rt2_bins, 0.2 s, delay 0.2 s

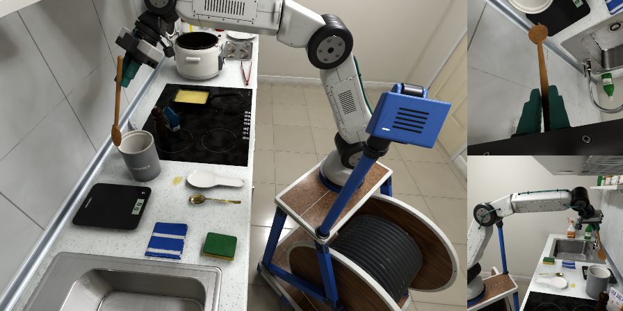R 680 591 411, 0 70 -71, -96 -21 -21, 11. Camera 39 746 744, 52 -45 -72, -64 -77 2

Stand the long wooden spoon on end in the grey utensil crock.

0 133 118 130 126 132 124 255
